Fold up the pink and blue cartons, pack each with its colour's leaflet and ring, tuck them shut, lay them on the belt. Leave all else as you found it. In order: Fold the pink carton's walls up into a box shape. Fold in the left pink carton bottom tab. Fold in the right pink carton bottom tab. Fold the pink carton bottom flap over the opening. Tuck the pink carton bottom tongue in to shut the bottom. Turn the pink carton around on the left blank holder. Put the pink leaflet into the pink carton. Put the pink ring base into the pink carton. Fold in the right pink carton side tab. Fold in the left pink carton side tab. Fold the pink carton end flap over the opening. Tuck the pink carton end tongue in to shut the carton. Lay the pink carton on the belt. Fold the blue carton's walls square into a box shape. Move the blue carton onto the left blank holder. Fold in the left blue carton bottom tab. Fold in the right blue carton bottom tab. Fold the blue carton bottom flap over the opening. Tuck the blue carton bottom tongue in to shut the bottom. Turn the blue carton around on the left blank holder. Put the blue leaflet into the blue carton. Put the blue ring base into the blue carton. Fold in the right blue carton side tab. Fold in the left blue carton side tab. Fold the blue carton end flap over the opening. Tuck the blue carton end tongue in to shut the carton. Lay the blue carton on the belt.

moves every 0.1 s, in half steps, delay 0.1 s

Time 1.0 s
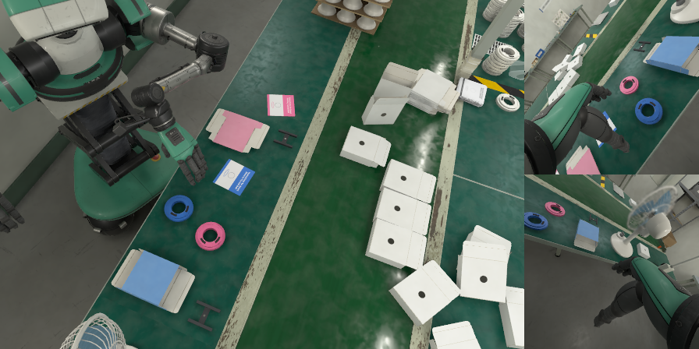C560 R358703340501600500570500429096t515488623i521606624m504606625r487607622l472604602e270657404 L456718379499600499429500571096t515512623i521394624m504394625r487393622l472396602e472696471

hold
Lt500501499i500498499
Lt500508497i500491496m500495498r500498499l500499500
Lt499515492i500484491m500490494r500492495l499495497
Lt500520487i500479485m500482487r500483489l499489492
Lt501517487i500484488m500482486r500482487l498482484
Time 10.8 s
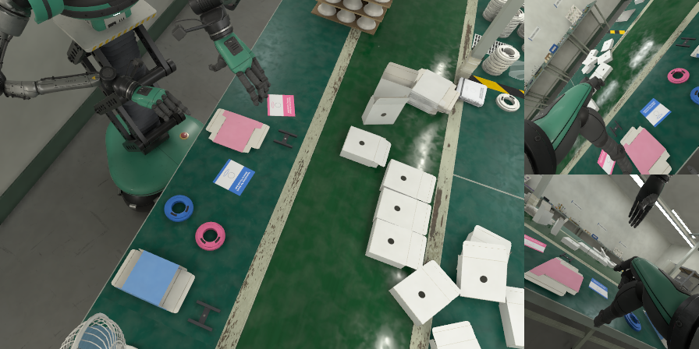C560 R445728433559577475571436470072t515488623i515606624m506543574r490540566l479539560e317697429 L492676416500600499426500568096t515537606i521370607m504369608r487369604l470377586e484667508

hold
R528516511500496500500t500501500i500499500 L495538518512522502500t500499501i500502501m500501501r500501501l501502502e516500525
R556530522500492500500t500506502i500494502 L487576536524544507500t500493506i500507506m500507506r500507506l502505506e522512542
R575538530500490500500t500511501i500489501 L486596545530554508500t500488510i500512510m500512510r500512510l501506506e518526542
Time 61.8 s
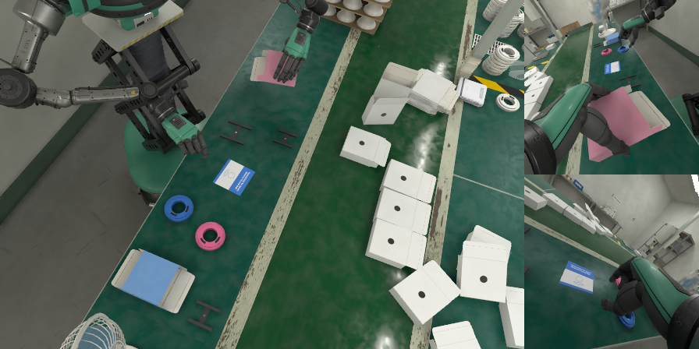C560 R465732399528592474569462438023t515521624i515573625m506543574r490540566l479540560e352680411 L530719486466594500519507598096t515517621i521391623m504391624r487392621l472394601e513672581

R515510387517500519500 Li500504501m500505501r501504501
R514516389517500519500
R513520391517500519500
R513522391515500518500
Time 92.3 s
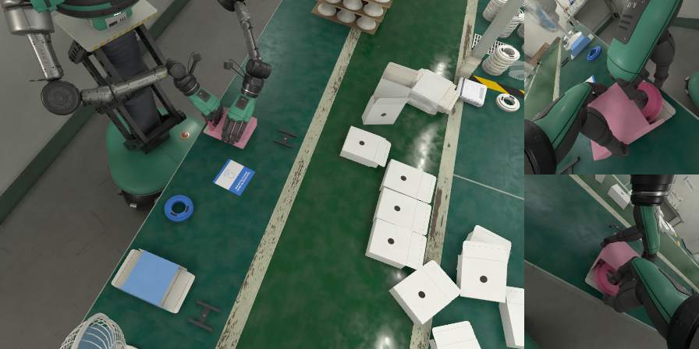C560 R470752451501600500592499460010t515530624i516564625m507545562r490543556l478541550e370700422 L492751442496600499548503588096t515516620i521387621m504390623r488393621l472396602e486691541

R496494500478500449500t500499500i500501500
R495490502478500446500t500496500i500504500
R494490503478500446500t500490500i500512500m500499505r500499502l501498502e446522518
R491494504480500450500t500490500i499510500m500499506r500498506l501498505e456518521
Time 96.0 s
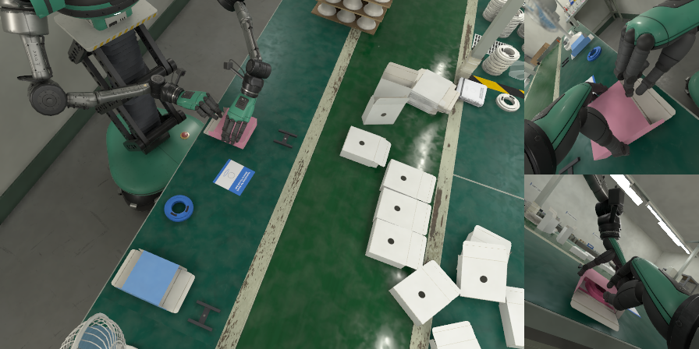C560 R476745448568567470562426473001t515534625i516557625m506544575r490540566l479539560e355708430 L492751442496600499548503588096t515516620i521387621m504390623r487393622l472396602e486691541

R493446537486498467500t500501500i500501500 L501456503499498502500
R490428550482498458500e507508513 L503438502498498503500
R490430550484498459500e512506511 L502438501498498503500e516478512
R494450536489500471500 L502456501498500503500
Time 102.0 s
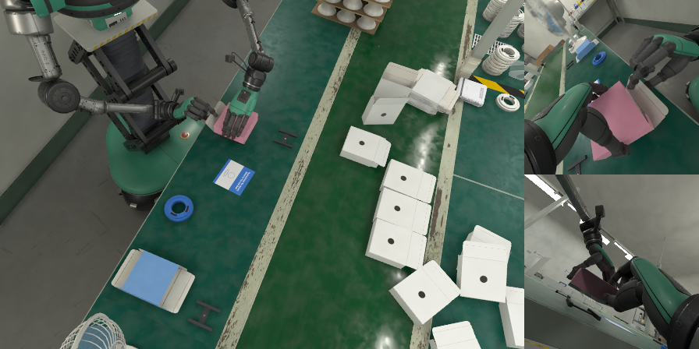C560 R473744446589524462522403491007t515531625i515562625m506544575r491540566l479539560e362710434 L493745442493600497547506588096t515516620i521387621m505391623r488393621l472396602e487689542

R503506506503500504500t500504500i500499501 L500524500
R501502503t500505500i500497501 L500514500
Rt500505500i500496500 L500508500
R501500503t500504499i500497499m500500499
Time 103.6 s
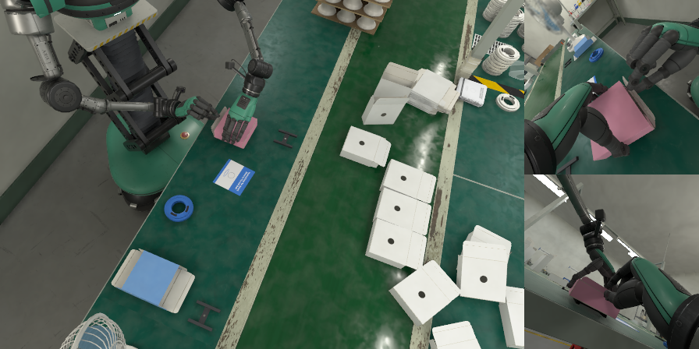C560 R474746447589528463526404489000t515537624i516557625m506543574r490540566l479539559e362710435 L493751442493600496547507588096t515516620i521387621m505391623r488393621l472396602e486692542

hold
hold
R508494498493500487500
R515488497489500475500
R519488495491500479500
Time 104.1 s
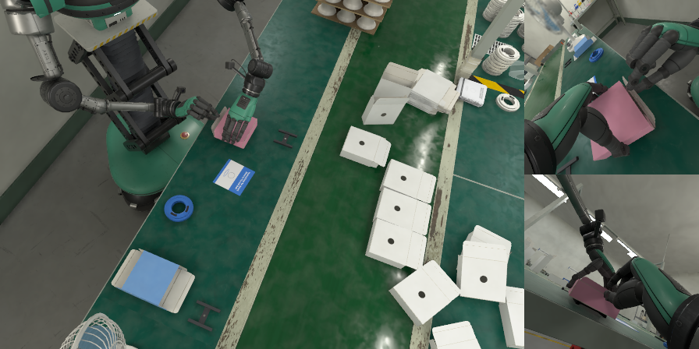C560 R474745447589525462523403491000t515536624i516557625m506544574r490540566l479539559e363710435 L493751442493600496547507588096t515516620i521387621m505391623r488393621l472396602e486692542

R515494494497500489500
R500502500
R486512504 Lt502495501m499501500r500505502
R489520503497502496500
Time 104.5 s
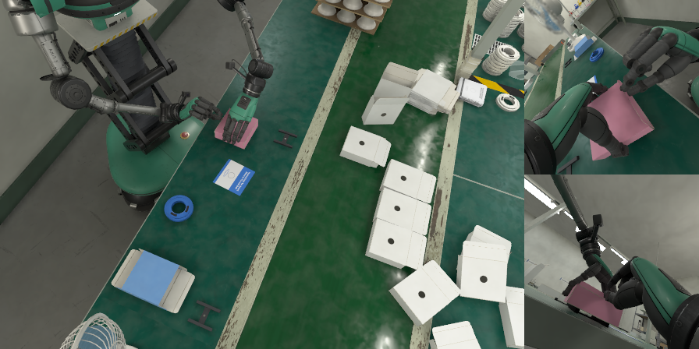C560 R477743447591514462513401495000t515536624i516557625m506544574r490540566l479539559e368711438 L493751442493600496547507588096t514516620i521387621m504391623r487393621l472396602e486692542

R498520499497502494500
R508510498505500512500
R510500494514500536500t500497501
R508494493521500548500t500498501 Lt499495502r501506501
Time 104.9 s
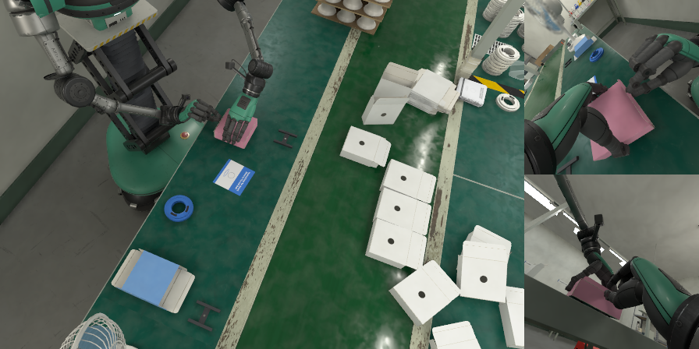C560 R476747447591514461513401494000t515537624i516557625m506544574r490540566l479539559e369712441 L493751442493600496547507588096t515516620i521387621m504390623r487393622l472396602e486692542

R507496495520500550500t499497501
R506496497519500547500
R503496499516498541500
R497500501512498527500
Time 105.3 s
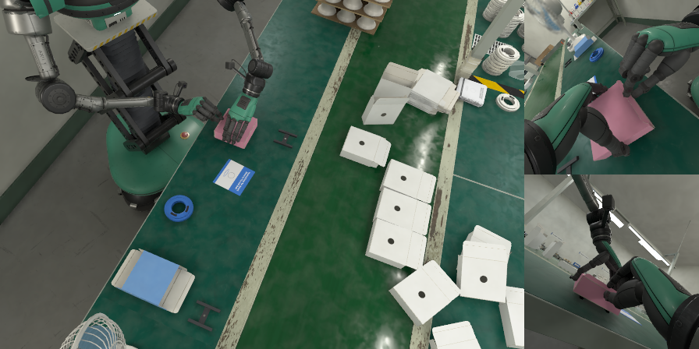C560 R477747446580549465545413481000t515536625i516558626m506544574r490540566l479539559e359709433 L493751442493600496547507588096t515516620i521387621m504390623r487393621l472396602e486692542

R495506502t500501500
R491514504498500492500
R485518506489502478500
R485522506489502471500
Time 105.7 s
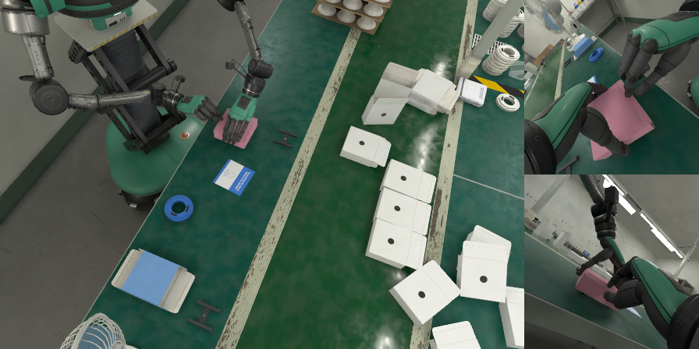C560 R476748447575558468554419477001t515536625i516559626m506544574r490540566l479539559e356709431 L493751442494600496547506588096t515516620i521387621m504390623r487393621l472396602e486691542

R488522505487500470500i500497499 Lt498495501m501502501r501505502
R499518502490498474500i500496499
R506512497490500476500i501495499
R512506495492500477500
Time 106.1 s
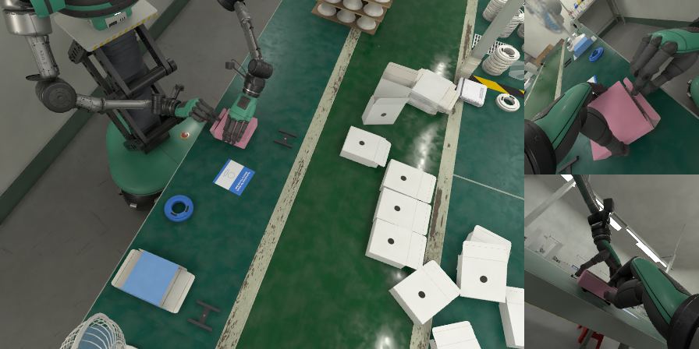C560 R474751448584540464537408485000t515536625i516559626m506544574r490540566l479539559e359711436 L493751442494600496547506588096t515516620i521387621m504390623r487393622l472396602e486691542

R512504495493500480500
R511498497i500495499
R509492496
R509484496
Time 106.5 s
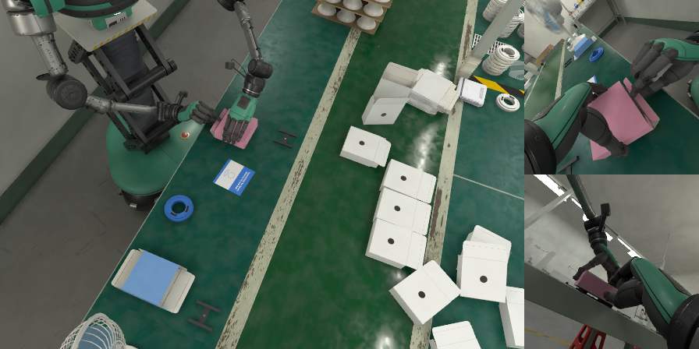C560 R475751447589527462525404489000t515536625i516558626m506544574r490540566l479539559e365712439 L493751442494600496547507588096t513516620i521387621m504390623r487392622l472396602e486692542

R509480496498500499500i500497499
R509478496t500504499i500498499 Lt502495501r501507501
R511480497500500500500i500500499
R509488496t501506498i500501500
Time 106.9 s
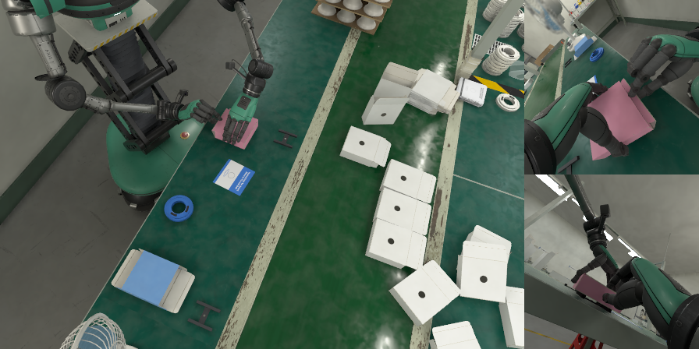C560 R476748447588528462526404490002t515532625i516555625m506544574r490540566l479539559e364712438 L493751442493600496547507588096t514516620i521387621m504390623r487392622l472396602e486691541

R509494496t501505498i499503501
Rt501506498 Lr501505502
hold
R492492502i500501500
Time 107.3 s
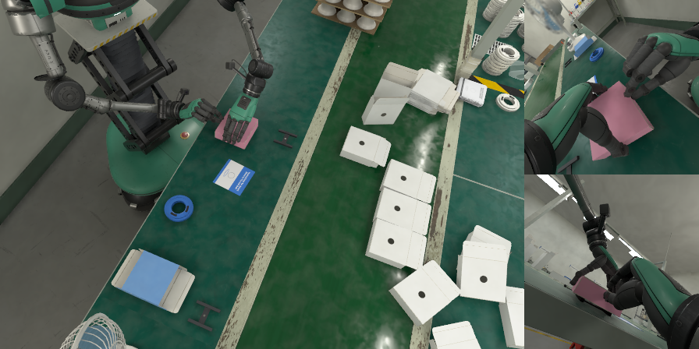C560 R477748446588529462527404489000t515535624i516556625m506544574r490540566l479539559e364711437 L493751442494600496547507588096t513516620i520387621m504390623r487393621l472396602e486691541

R480488507t501506498
R480486507t501503499
R488486505t500498501
R495490502
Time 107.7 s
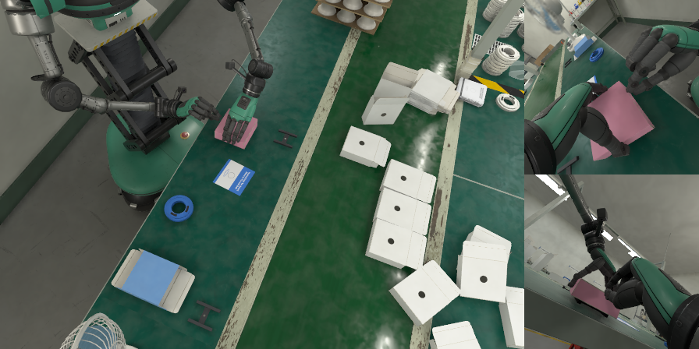C560 R475746448588528462526404489000t516540623i516557625m506544574r490540566l479539559e362711436 L493751442493600496547507588096t515516620i521387621m504390623r487393622l472396602e486692542

Rt499497501
hold
hold
hold
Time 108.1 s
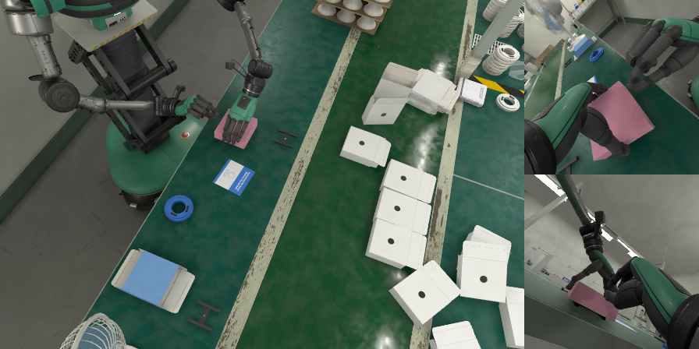C560 R474744448588528462526404489000t515537624i516557625m506544574r490540566l479539559e361711436 L493751442493600496547507588096t515516620i521387621m504390623r488393622l472396602e486692542

hold
hold
hold
hold
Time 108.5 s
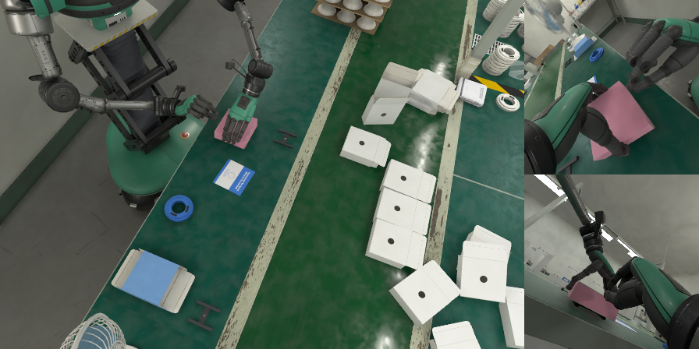C560 R474744448588528462526404489000t515536624i516557625m506544574r490540566l479539559e361711436 L493751442493600496547507588096t515516620i521387621m504390623r488393622l472396602e486692542

Lt498495501r500506501
R490502506
R470504513e485498494
R454498500506504510500 L498492503503494499500
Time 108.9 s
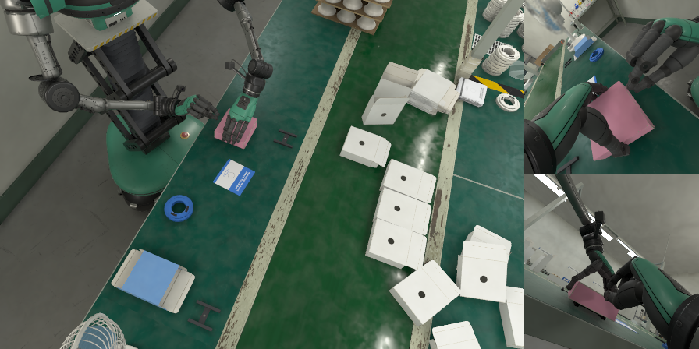C560 R474744448588528462526404489000t515536624i516557625m506544574r490540566l479539559e360711436 L493751442493600496547507588096t515516620i521387621m504390623r487393622l472396602e486692542

R455478466518514526500 L499468502503486499500
R459462438526522540500 L500446500500470500500
R461454430528522543500 L500436500500454500500
R460454432527522545500 L499438502500442500500
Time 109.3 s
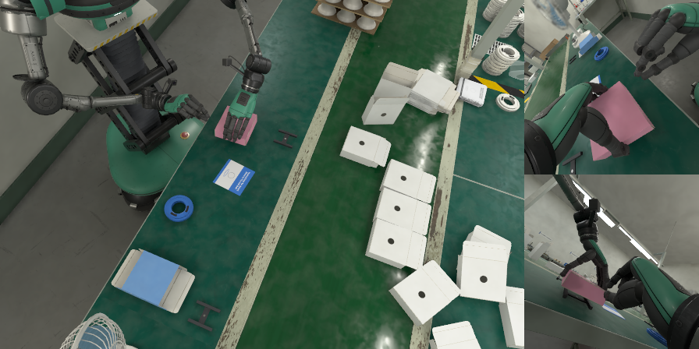C560 R464742442579546459539411476000t515536624i516557625m506544574r490540566l479539559e348708430 L493746442494600496538506593096t515516620i521387621m504391623r487393621l472396602e487690545

R461456430527522545500e458462460 L500438500500438500500
R463458431528522543500e475460458 L500450500500450500500
R465462432528522543500e489460459 L500474500500474500500
R473472450522516535500
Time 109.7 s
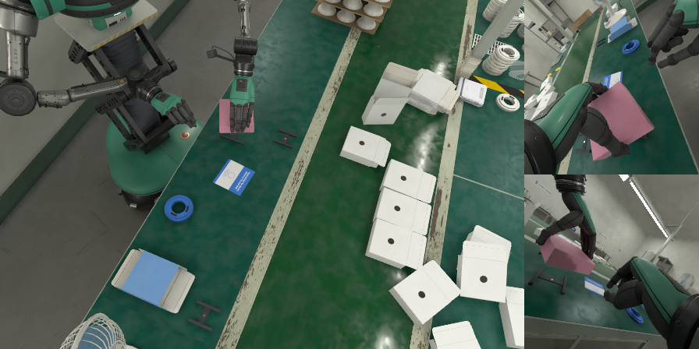C560 R455734428554575461558433453000t515536624i516557625m506544574r490540566l479539559e338700422 L492734442496600494500506600096t515516620i521387621m504391623r487393621l472396602e489688552

R485484473513508521500
R493494492
R497498498501502503500
hold
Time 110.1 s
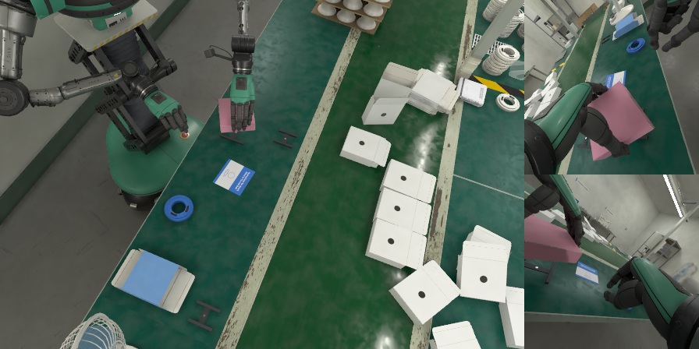C560 R451730422538586467564450442000t515536624i516557625m506544574r490540566l479539559e338696418 L492733442496600494496506600096t515516620i521387621m504391623r487393621l472396602e489688553

hold
hold
B501499500
B505495500
B510490500
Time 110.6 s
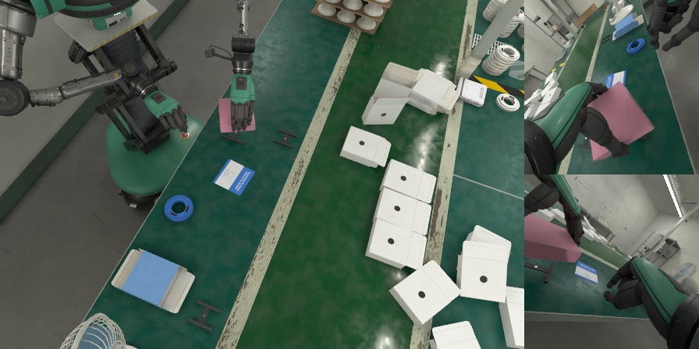C560 R451730421537586466564450442000t515536624i516557625m506544574r490540566l479539559e338696418 L492733442496600494497506600096t515516620i521387621m504391623r487393621l472396602e489688553

B515484500
B520478500
B526472499
B530468499
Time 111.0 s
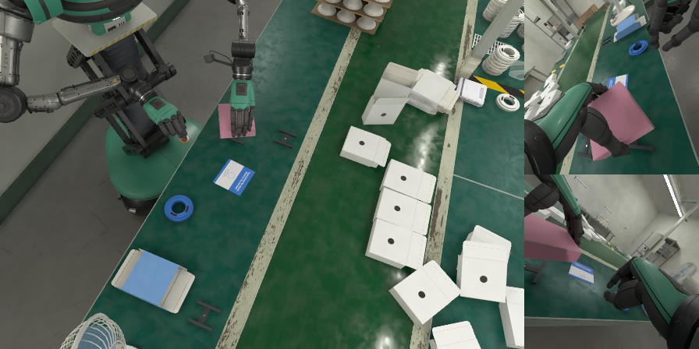C560 R451730414537586466564450442000t515536624i516557625m506544574r490540566l479539559e338696410 L493733434496600493497506600096t515516620i521387621m504391623r487393621l472396602e489688545

B534465499
B537461500
B540458499
B542455499
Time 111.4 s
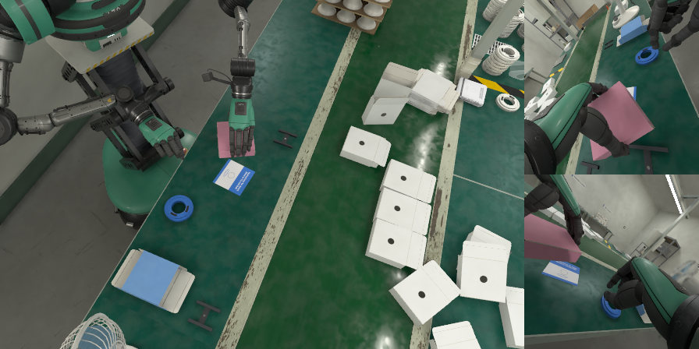C560 R451730394537586466564450442000t515536624i516557625m506544574r490540566l479539559e338696390 L493733414496600494497506600096t515516620i521387621m504391623r487393621l472396602e489688525

R499500497 B544454499
B545452499
B545452499
B545453499
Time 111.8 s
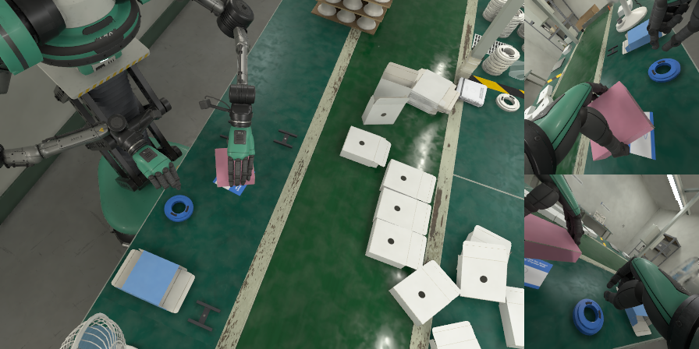C560 R451730367537586466564450442000t515536624i516557625m506544574r490540566l479539559e338696364 L493733388496600494497506600096t515516620i521387621m504391623r487393621l472396602e490688499

B544454499
B542456499
B539458500
B537462500
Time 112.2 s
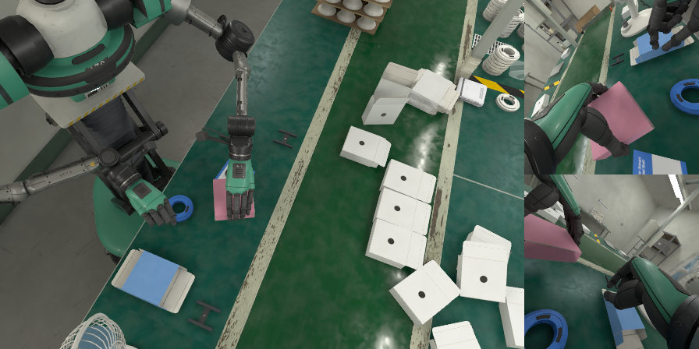C560 R451730341537586466563450441000t515536624i516557625m506544574r490540566l479539559e338696338 L493733361496600494497506600096t515516620i521387621m504391623r487393621l472396602e490688472

B533465499
B529469499
B524474499
B520479500
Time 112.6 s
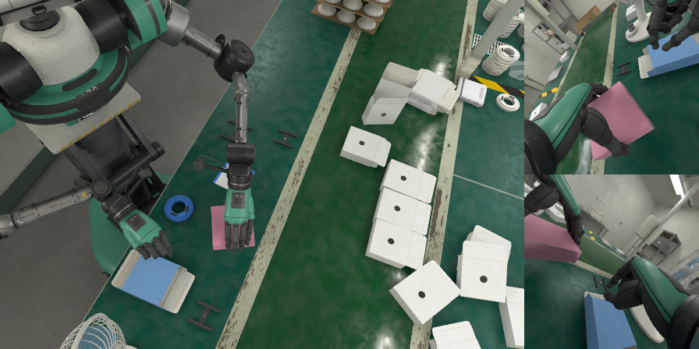C560 R451731320537587466563450441000t515536624i516557625m506544574r490540566l479539559e338696318 L493733340496600494498506600096t515516620i521387621m504391623r487393621l472396602e490688452

B515485500
B510490500
hold
hold
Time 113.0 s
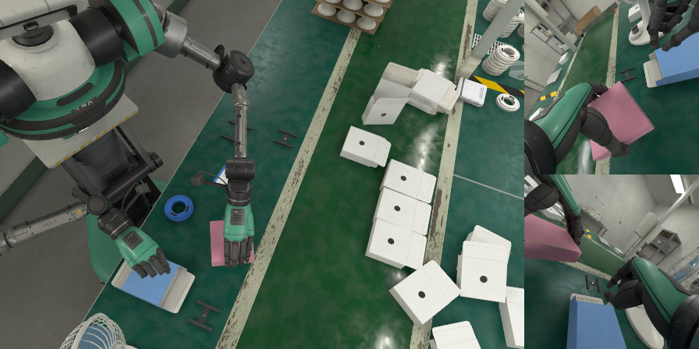C560 R451731311537586466563450441000t515536624i516557625m506544574r490540566l479539559e338696309 L493733331496600494498506600096t515516620i521387621m504391623r487393621l472396602e490688442

hold
hold
hold
hold
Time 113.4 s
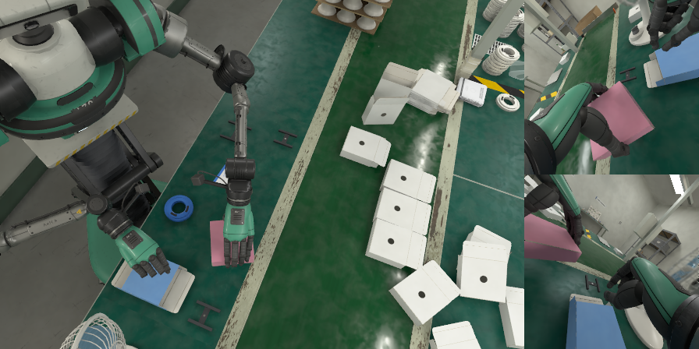C560 R451730311537586466563450441000t515536624i516557625m506544574r490540566l479539559e338696309 L493733331496600494498506600096t515516620i521387621m504391623r487393621l472396602e490688442

L540500497500480500500
L581502499497460501500
L601502500497450501500
L601506500499450502500
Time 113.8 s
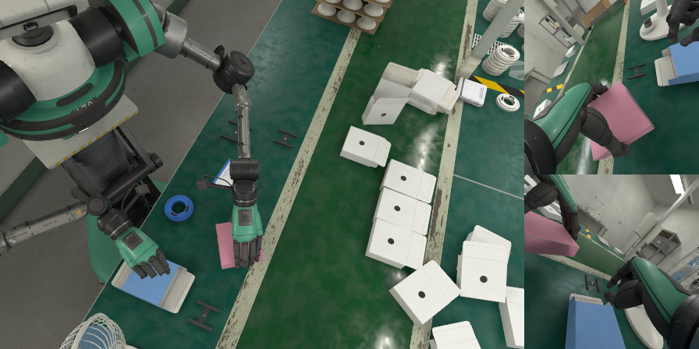C560 R451730311537586466563450441000t515536624i516557625m506544574r490540566l479539559e338696308 L500733331496600493485507599096t515516620i521387621m504391623r487393621l472396602e490688442

L602508498498450499500
L600512497498450499500
L599514496498450499500
L598520498498450499500
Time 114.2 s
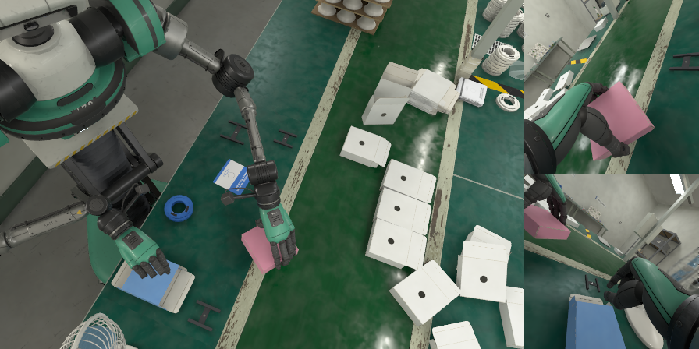C560 R451730311537586466563450441000t515536624i516557625m506544574r490540566l479539559e338696308 L521735330498600491452507587096t515516620i521387621m504391623r487393621l472396602e490689438

L597530499498454499500
L591540498498460499500
L575558497500474500500
L555570496
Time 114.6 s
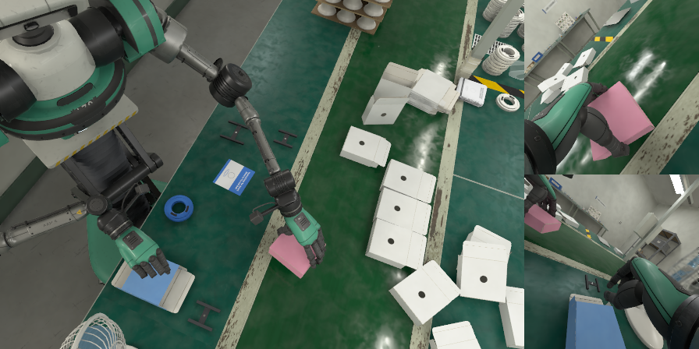C560 R451730311537586466563450441000t515536624i516557625m506544574r490540566l479539559e338696309 L541741329501599489427508568096t515516620i521387621m504391623r487393621l472396602e488689429

L531556499
L511534501499500497500
L502518501
L497514501t498497501i500505502m500501500r501504501
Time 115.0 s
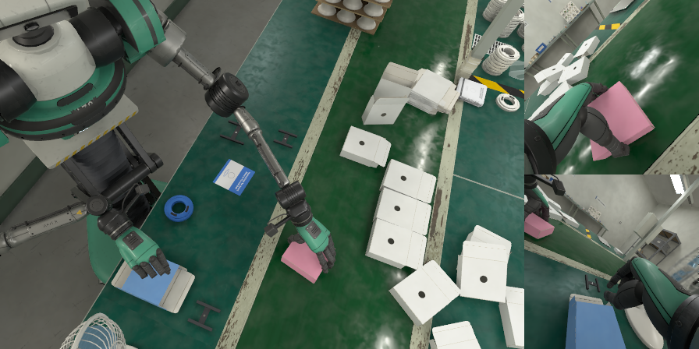C560 R451730311537586466563450441000t515536624i516557625m506544574r490540566l479539559e338696309 L549752329501599490424508564096t515516620i521387621m504391623r487393621l472396602e486689421

L498508499t499499500i500502501r500501500
Lt501500500i500499500m500499500r500499500
Lt501501499i500499499m500498499r500499499l500499499
Lt501502499i500499499m500498499r500498499l500498498
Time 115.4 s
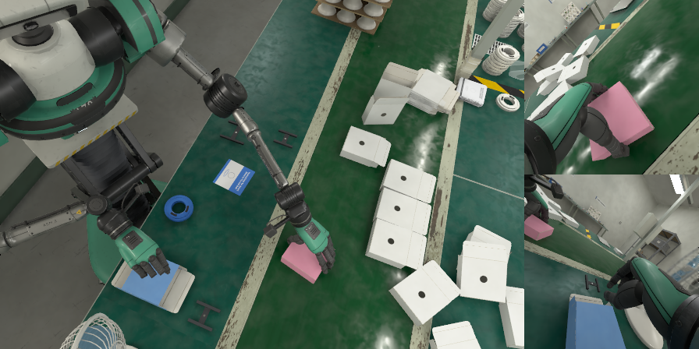C560 R451730311537586466563450441000t515536624i516557625m506544574r490540566l479539559e338696309 L548753329502599489424508564096t515517620i521385620m504390623r487392621l472396602e485690420

Lt500502499i500499499m500497498r500497499l500496497
Lt499503499i500497497m500497498r500497498l500496497
Lt500503499i500496496
Lt499502499i500496496r500499499l499496498
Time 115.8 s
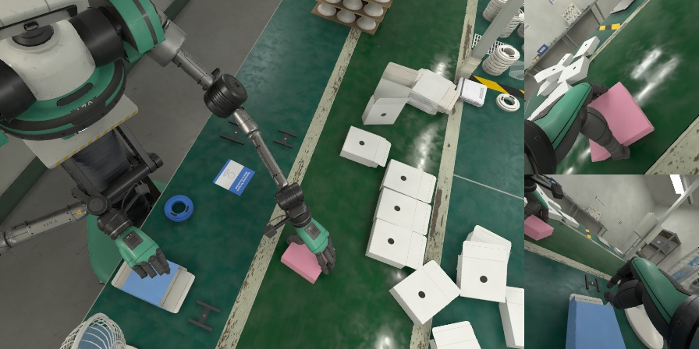C560 R451730311537586466563450441000t515536624i516557625m506544574r490540566l479539559e338696309 L549753329502599489424509564096t515520618i521384620m504387621r487389620l473396602e485690421

Lt498500500
Lt499499500i501500500l499496497
Lt499499500i500501501l500498499
Lt499499500
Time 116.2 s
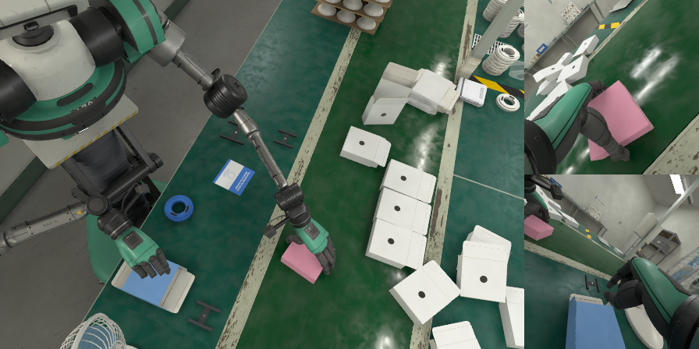C560 R451730311537586466563450441000t515536624i516557625m506544574r490540566l479539559e338696309 L548754329502599489424508564096t513521618i521380616m504386620r487388619l472392600e485690421

Lt500499500i500501501
hold
Lt502500500
Lt500501500
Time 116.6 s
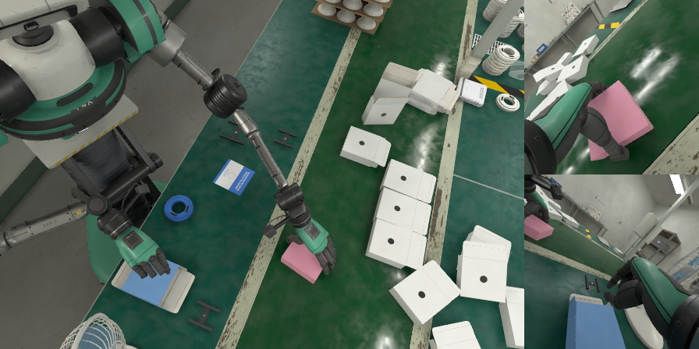C560 R451730311537586466563450441000t515536624i516557625m506544574r490540566l479539559e338696308 L548754329502599489424508564096t513520618i521382617m504386620r487388619l473391599e485690421

hold
Lt499500500
hold
hold
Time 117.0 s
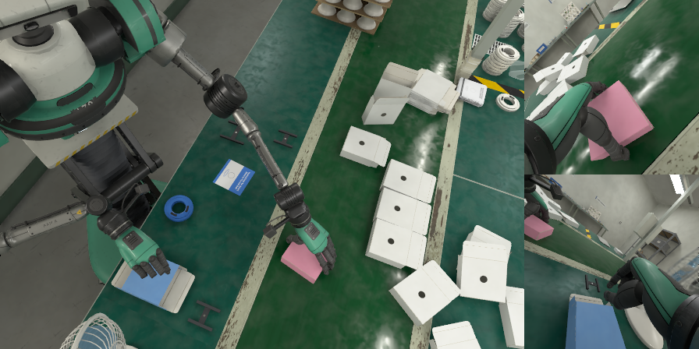C560 R451730311537586466563450441000t515536624i516557625m506544574r490540566l479539559e338696308 L548754329502599489424508564096t513521618i521382618m504386620r487388619l473391599e485690421

hold
hold
hold
hold
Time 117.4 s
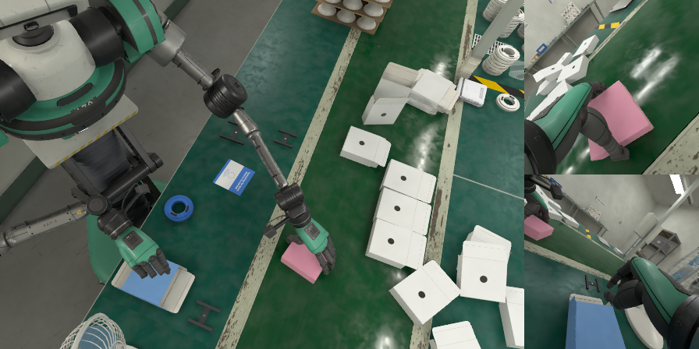C560 R451730311537586466563450441000t515536624i516557625m506544574r490540566l479539559e338696308 L548754329502599489424508564096t513521618i521382618m504386620r487388619l473391599e485690421

L500466500
L497430501500502500500e520482525
L489406503503516499500t502500500i500500499m500498499r500495497l500496497e530474537
L473404508505532498500t502501500i500501500l499495496
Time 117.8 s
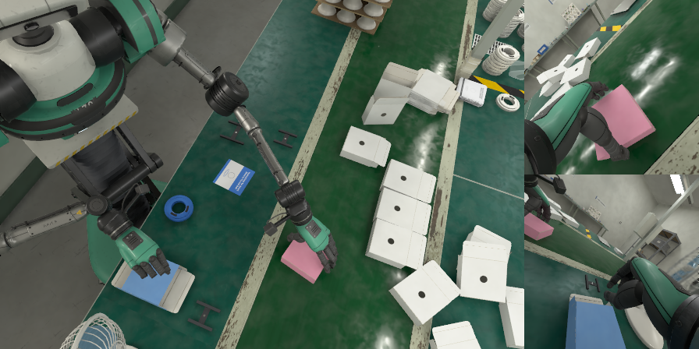C560 R451730311537586466563450441000t515536624i516557625m506544574r490540566l479539559e338696309 L548747329502599489424508564096t513521618i521382618m504386620r487388619l473391599e487689423

L447418514507542499500t501502500m500498499
L425432520506542501500
L408454524506542501500
L401466525506544501500
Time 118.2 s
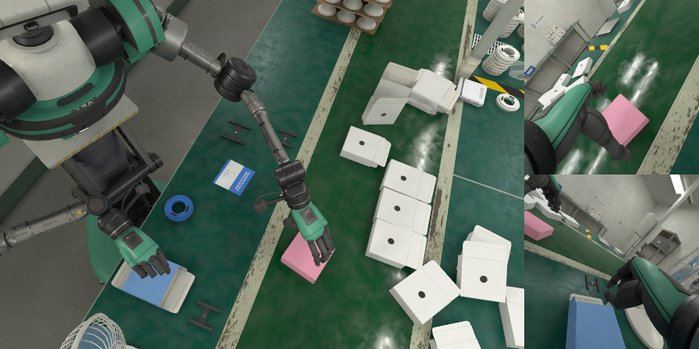C560 R451730311537586466563450441000t515536624i516557625m506544574r490540566l479539559e338696308 L539730332501600493442506581096t515522618i521383618m504384619r487383616l472388597e492685433

L397480527506544501500i500501500
L397488527506542501500
L398496526506540501500
L408500521506538501500
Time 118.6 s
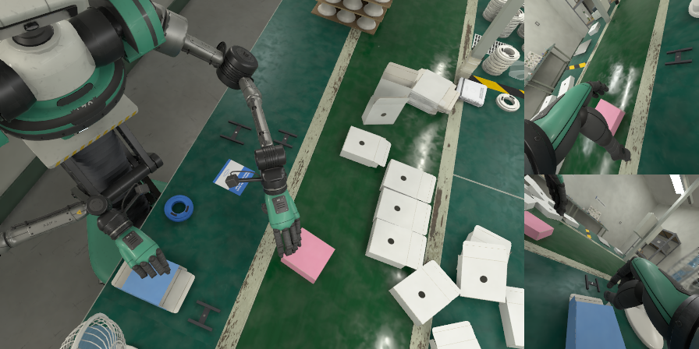C560 R451730311537586466563450441000t515536624i516557625m506544574r490540566l479539559e338696308 L518725337500600497468503595096t515523618i521384618m504383619r487383616l472388597e493684444

L438502516504526500500
L470502508503512502500
L489500503502504501500
hold
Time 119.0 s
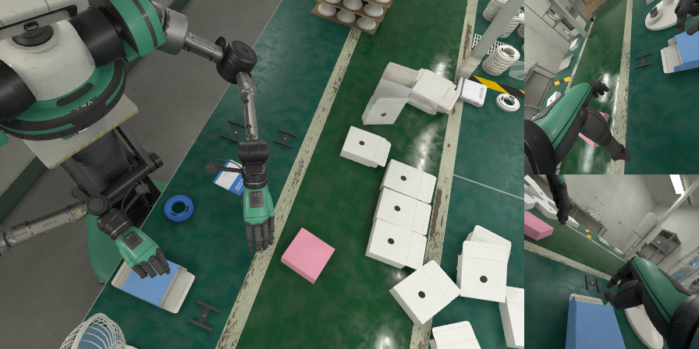C560 R451730311537586466563450441000t515536624i516557625m506544574r490540566l479539559e338696308 L505725341500600500486500599096t515523618i521384618m504383619r487383616l472388597e492684448

hold
hold
R487492518495482493500t500494500i499507500
R474484538489462482500t500488500i499512500
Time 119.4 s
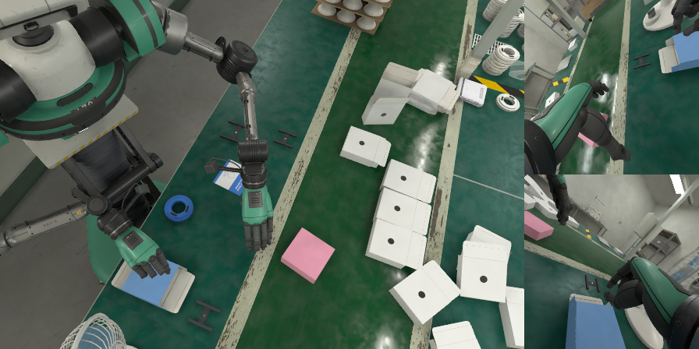C560 R451730311537586466564449442000t515536624i516557625m506544574r490540566l479539559e338696308 L505725341500600500487500599096t515523618i521384618m504383619r487383616l472388597e492684448

R463488550487452479500t500484500i499517500
R464496551488454480500t500485500i499515500
R477500533493470487500
Ri500504500
